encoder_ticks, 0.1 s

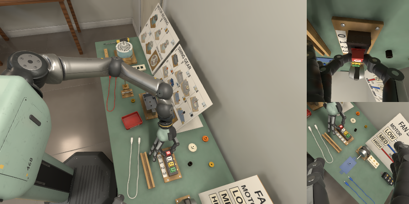R joints 114 72 -72 139 -74 11 -172, 466 -188 1187, 54 42 -73, 83 -44 36, 126, tips 0 -75 145, 23 74 147, 0 74 147, -23 74 147. L joints 57 35 -58 87 -69 -6 -38, 592 55 863, 12 -58 -80, 97 24 -3, 15, tips 0 17 144, 23 -87 141, 0 -16 146, -23 -78 144. Torso joints 718. Base. Camera 466 -182 1689, 6 54 -84, 100 -3 5
3342,2862,1231,3629,1207,2179,93,126,0,-75,145,23,74,147,0,74,147,-23,74,147,2692,2441,1390,3039,1262,1983,1620,15,0,17,144,23,-87,141,0,-16,146,-23,-78,144,718,0,0,2048

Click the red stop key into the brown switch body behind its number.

3342,2862,1231,3629,1207,2178,93,126,0,-75,145,23,74,147,0,74,147,-23,74,147,2687,2441,1388,3035,1269,1982,1613,0,0,-6,132,23,-89,141,0,20,125,-23,-78,144,718,0,0,2048
